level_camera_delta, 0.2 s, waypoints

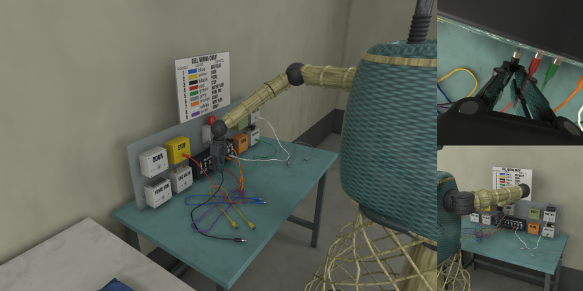R -28 713 1342, -6 100 5, 61 0 80, 14. Base. Camera 775, -1 40 92, 100 3 0

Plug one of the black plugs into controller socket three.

R493499504501499501486 B500500500
